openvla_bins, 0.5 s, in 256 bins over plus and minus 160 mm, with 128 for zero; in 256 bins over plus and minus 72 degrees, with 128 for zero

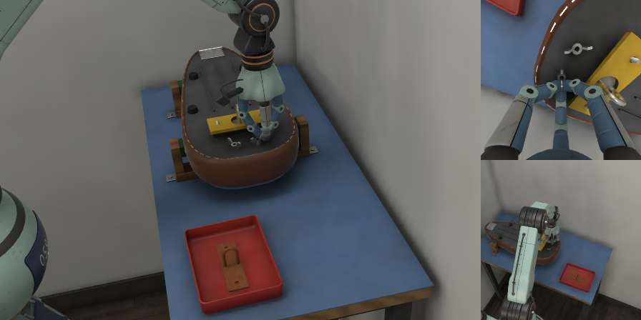R 48 -55 1195, 10 81 57, -15 -56 82, 0, tips 0 -7 146, 7 6 147, -5 3 145. Base. Camera 767, -10 -82 -57

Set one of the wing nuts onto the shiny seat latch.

128 89 121 127 119 121 0 128 128 128 128 128 128 128 129 129 128 128 128
